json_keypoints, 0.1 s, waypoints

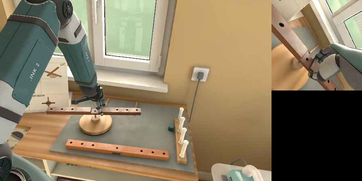R 611 108 102, 10 -20 -97, 89 46 0, 30, tips 15 24 124, 23 69 125, 6 69 125. Base. Camera -17 -309 706, 79 30 -54, 40 -91 7
{"arm": {"points": [598.9, 132.1, 218.7, 589.0, 96.2, 101.9, 633.4, 119.4, 101.7], "thumb": [15.2, 23.9, 124.1], "index": [23.2, 69.0, 124.9], "middle": [5.8, 68.9, 124.8]}, "base": [0.0, 0.0, 0.000]}

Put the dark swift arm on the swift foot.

{"arm": {"points": [598.4, 133.0, 211.1, 594.8, 100.2, 94.3, 626.4, 116.6, 94.2], "thumb": [17.3, 51.7, 115.0], "index": [21.8, 55.8, 121.0], "middle": [6.1, 55.8, 119.9]}, "base": [0.7, 0.0, 0.000]}
